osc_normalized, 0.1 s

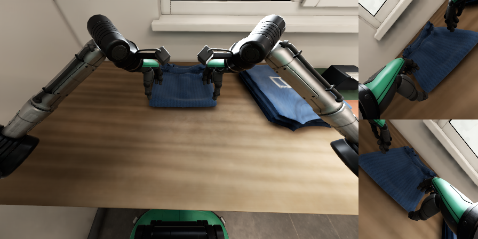R 567 -114 865, 2 1 -100, 97 23 2, 71, tips 15 4 125, 21 90 125, 4 90 125, -12 91 121, -27 89 109. L 572 93 862, 1 0 -100, -96 28 -1, 71, tips 15 -4 125, 21 -90 125, 4 -90 125, -13 -91 122, -27 -89 109. Base. Head 0 36. Camera 210 0 1148, 60 0 -80, 0 -100 0

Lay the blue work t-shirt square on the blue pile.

[0.001, 0.000, -0.003, 0.000, 0.000, 0.000, -0.46, 0.000, 0.008, 0.000, 0.000, -0.009, 0.000, 0.000, 0.000, 0.000, 0.000, -0.007, 0.000, 0.000, 0.000, 0.000, 0.000, 0.000, -0.006, 0.000, 0.000, 0.000, -0.45, 0.000, -0.015, 0.000, 0.000, 0.009, 0.000, 0.000, 0.000, 0.000, 0.000, 0.000, 0.000, -0.001, 0.009, 0.002, 0.000, 0.000, 0.000, 0.000, 0.000]
